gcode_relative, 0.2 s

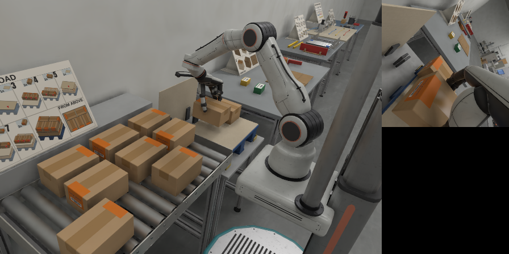R 581 -309 144, -34 0 -94, 1 -100 0, 112, tips 22 -1 177, 34 132 179, 10 132 178, -14 61 79, -31 60 72. Base. Camera -65 935 816, 45 -73 -51, -82 -56 9

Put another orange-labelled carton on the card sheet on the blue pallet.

G91 G1 X0.5 Y0.6 Z-33.5 A0.0 B0.0 C0.0 S96.7
